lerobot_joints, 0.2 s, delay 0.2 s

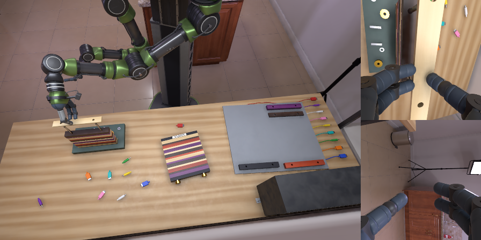R joints 50 -20 135 0 -80 0, 359 -553 967, 62 -74 -26, 17 -20 97, 34, tips 0 -26 146, 12 25 146, -12 25 146. L joints -47 60 62 125 92 54, 657 -199 1152, 30 15 -94, 86 40 33, 14, tips 0 16 144, 12 -15 145, -12 -15 144. Torso joints 608. Base. Camera 899 387 1923, -45 -15 -88, -32 95 0
{"right_j1.pos": 50.1, "right_j2.pos": -20.0, "right_j3.pos": 134.9, "right_j4.pos": 0.1, "right_j5.pos": -79.9, "right_j6.pos": -0.3, "right_grip.pos": 27, "right_thumb_x.pos": 0.0, "right_thumb_y.pos": -26.5, "right_thumb_z.pos": 145.8, "right_index_x.pos": 11.5, "right_index_y.pos": 24.9, "right_index_z.pos": 146.5, "right_middle_x.pos": -11.5, "right_middle_y.pos": 24.9, "right_middle_z.pos": 146.5, "left_j1.pos": -46.9, "left_j2.pos": 59.8, "left_j3.pos": 61.6, "left_j4.pos": 124.9, "left_j5.pos": 92.2, "left_j6.pos": 54.0, "left_grip.pos": 11, "left_thumb_x.pos": 0.0, "left_thumb_y.pos": 15.8, "left_thumb_z.pos": 144.0, "left_index_x.pos": 11.5, "left_index_y.pos": -14.9, "left_index_z.pos": 144.5, "left_middle_x.pos": -11.5, "left_middle_y.pos": -14.9, "left_middle_z.pos": 144.4, "t1.pos": 607.7, "forward.pos": 0.0, "left.pos": 0.0, "turn_left.pos": 0.0}

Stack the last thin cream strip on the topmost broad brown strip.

{"right_j1.pos": 50.1, "right_j2.pos": -20.0, "right_j3.pos": 134.9, "right_j4.pos": 0.1, "right_j5.pos": -79.9, "right_j6.pos": -0.3, "right_grip.pos": 27, "right_thumb_x.pos": 0.0, "right_thumb_y.pos": -26.1, "right_thumb_z.pos": 144.9, "right_index_x.pos": 11.5, "right_index_y.pos": 24.3, "right_index_z.pos": 146.4, "right_middle_x.pos": -11.5, "right_middle_y.pos": 24.3, "right_middle_z.pos": 146.4, "left_j1.pos": -47.0, "left_j2.pos": 57.9, "left_j3.pos": 61.3, "left_j4.pos": 125.0, "left_j5.pos": 90.8, "left_j6.pos": 56.0, "left_grip.pos": 0, "left_thumb_x.pos": 0.0, "left_thumb_y.pos": -13.2, "left_thumb_z.pos": 127.0, "left_index_x.pos": 11.5, "left_index_y.pos": 3.6, "left_index_z.pos": 137.0, "left_middle_x.pos": -11.5, "left_middle_y.pos": 2.1, "left_middle_z.pos": 137.4, "t1.pos": 607.7, "forward.pos": 0.0, "left.pos": 0.0, "turn_left.pos": 0.0}
